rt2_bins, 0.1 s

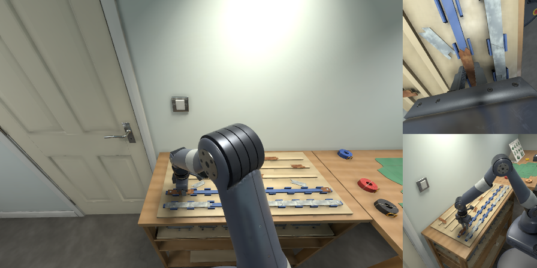R 425 286 36, 0 -1 -100, -99 -12 0, 23. Base. Camera 28 164 674, 80 8 -59, 10 -99 0

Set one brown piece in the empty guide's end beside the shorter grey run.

0 128 128 128 128 128 128 168 128 128 128
